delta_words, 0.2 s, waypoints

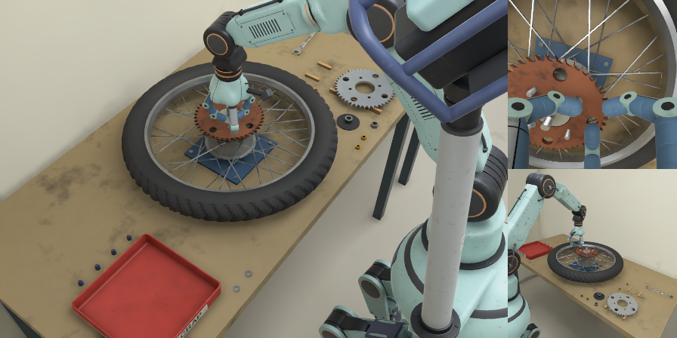R -60 914 948, 0 100 0, -77 0 -64, 25, tips 0 -21 133, 18 10 132, -18 10 132. Base. Camera 1083, -1 75 66, 100 1 0

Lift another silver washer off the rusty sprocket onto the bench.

R left 3 down 6 away 20 tipaway 1 cw 1 close 1t500500499i499500499m501500499 B500500500
